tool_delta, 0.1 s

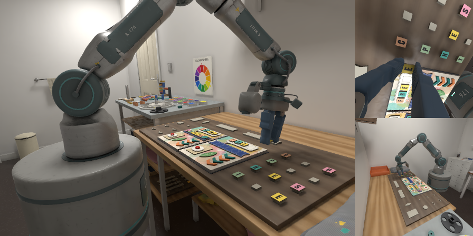R 276 246 630, -17 98 -10, -86 -20 -47, 24. Camera 319, -2 23 97, 100 7 0

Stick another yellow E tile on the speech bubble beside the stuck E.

R461510507502500500496
